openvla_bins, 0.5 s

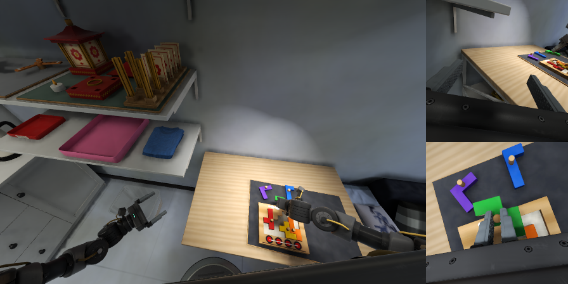R 372 319 769, 17 25 96, 95 23 -22, 12. L -269 299 718, 75 -42 51, 66 56 -50, 110. Base. Camera 882, 0 -70 -72

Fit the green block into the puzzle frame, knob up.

126 138 119 128 77 75 18 128 128 128 128 128 128 255 128 128 128
